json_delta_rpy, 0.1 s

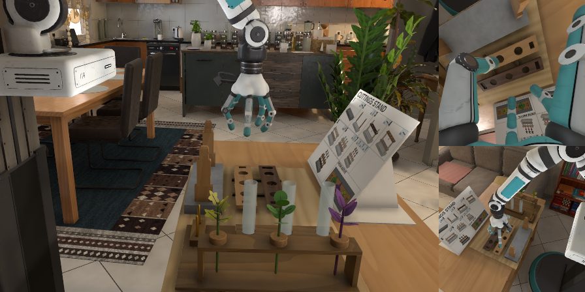R 552 157 192, -1 3 -100, 97 23 0, 75, tips 0 -48 147, 113 -37 129, 26 35 146, -26 36 147, -113 -37 129. Base. Camera 494 -875 475, -2 95 -32, 100 3 2

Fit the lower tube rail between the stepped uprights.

{"arm": {"position": {"x": 14.3, "y": -6.7, "z": -14.7}, "rotation": {"roll": -0.5, "pitch": -0.1, "yaw": -3.8}, "grip": 0.44, "thumb": {"thumb_x": 0.0, "thumb_y": -2.8, "thumb_z": 1.0}, "index": {"index_x": 1.0, "index_y": 0.0, "index_z": -1.0}, "middle": {"middle_x": 3.6, "middle_y": 4.5, "middle_z": 1.0}, "ring": {"ring_x": -3.6, "ring_y": 5.2, "ring_z": 1.0}, "little": {"little_x": -1.0, "little_y": 0.0, "little_z": -1.0}}}
